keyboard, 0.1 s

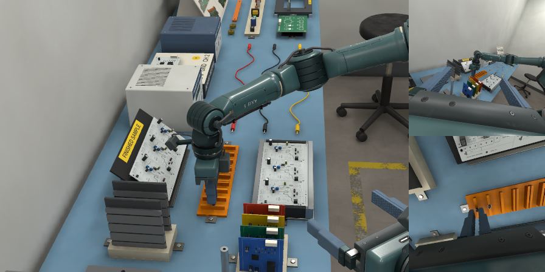R -28 835 1047, 2 100 0, 14 0 99, 10. L 178 560 649, -49 7 87, 87 0 49, 110. Base. Camera 881, -3 54 84, 100 5 0

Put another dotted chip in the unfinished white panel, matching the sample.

R> f1
